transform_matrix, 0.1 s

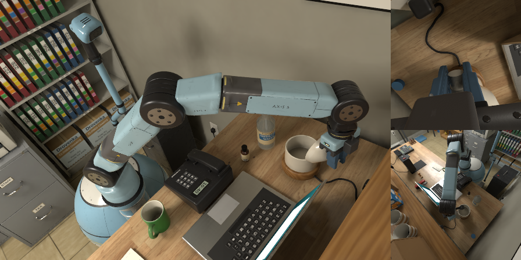R 832 445 168, 7 -1 -100, -28 -96 -1, 22. Camera 979 -101 893, -58 39 -71, 70 68 -20
matrix: 0.958 -0.277 0.070 0.832 -0.276 -0.961 -0.013 0.445 0.071 -0.007 -0.997 0.168; gripper: 0.022

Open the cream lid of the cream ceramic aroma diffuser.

matrix: 0.959 -0.275 0.069 0.832 -0.274 -0.962 -0.014 0.446 0.070 -0.006 -0.998 0.166; gripper: 0.038
